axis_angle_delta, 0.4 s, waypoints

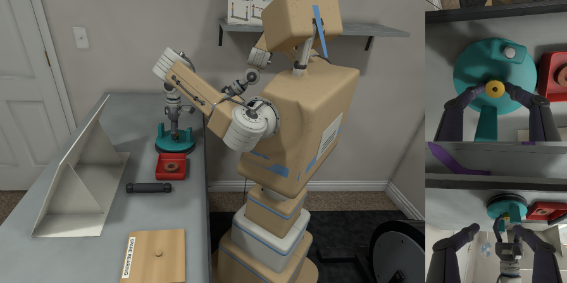R 384 -15 146, 53 47 -71, -67 75 0, 60, tips 0 -38 146, 0 38 147. L 462 119 56, 0 0 -100, -64 77 0, 29, tips 0 21 145, 0 -24 146. Base. Camera -258 780 653, 52 -67 -54, -77 -63 4

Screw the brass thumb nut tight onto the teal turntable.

right position: 0.0 0.0 0.0; gripper: 6.0; thumb: 0.0 -0.1 0.0; index: 0.0 0.0 0.0
left position: 0.1 0.0 0.0; rotation: 0.00 0.00 -1.00 56.8; gripper: 1.3; thumb: 0.0 -3.0 -1.6; index: 0.0 4.7 -2.8
base: 0.0 0.0 0.0
